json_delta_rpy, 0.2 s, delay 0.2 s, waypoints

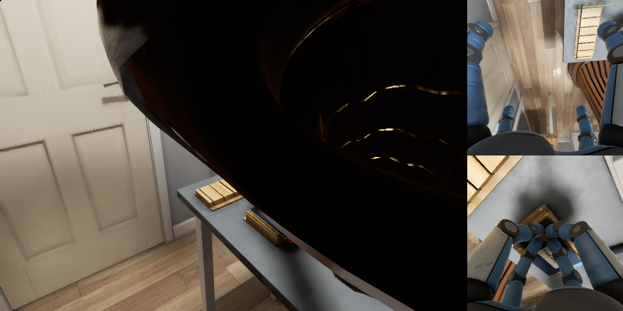R 586 217 63, 0 0 -100, 12 -99 0, 12, tips 0 -16 178, 14 0 177, 0 15 178, -19 0 176. L 589 583 392, -1 0 -100, 64 -77 0, 195, tips 0 110 179, 110 0 179, 0 -110 179, -110 0 179. Base. Camera 122 -224 496, 53 72 -45, 80 -60 0

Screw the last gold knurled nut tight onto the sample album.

{"right": {"position": {"x": -2.5, "y": 0.9, "z": -0.9}, "rotation": {"roll": -0.5, "pitch": 0.1, "yaw": 26.0}, "grip": 0.09, "thumb": {"thumb_x": 0.0, "thumb_y": -3.1, "thumb_z": -0.3}, "index": {"index_x": 2.5, "index_y": 0.2, "index_z": -0.1}, "middle": {"middle_x": 0.5, "middle_y": 2.8, "middle_z": -0.3}, "ring": {"ring_x": -2.2, "ring_y": 0.0, "ring_z": 0.3}}, "left": {"position": {"x": 0.0, "y": -0.1, "z": -0.1}, "rotation": {"roll": 0.3, "pitch": 0.0, "yaw": -0.1}}, "base": {"forward": 0.3, "left": -0.3, "turn_left": 0.0}}
